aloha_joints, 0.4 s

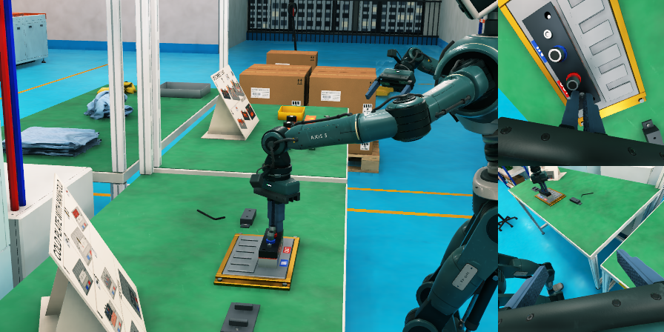R joints -17 65 30 121 -64 75 -49, 365 -287 270, 29 77 -57, 94 -35 0, 110. L joints 59 73 -72 74 85 -76 -115, 438 534 71, -1 -1 -100, 90 -43 0, 9. Torso joints 432. Base. Camera -86 1964 626, 37 -89 -26, -92 -39 2
[1.029, 1.266, -1.265, 1.291, 1.484, -1.328, -2.008, 0.08, -0.289, 1.127, 0.521, 2.110, -1.121, 1.307, -0.858, 1.00, 0.432, 0.000, 0.000, 0.000]

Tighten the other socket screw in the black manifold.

[1.020, 1.269, -1.255, 1.292, 1.483, -1.332, -2.341, 0.00, -0.289, 1.127, 0.521, 2.110, -1.120, 1.307, -0.858, 1.00, 0.432, 0.000, 0.000, 0.000]
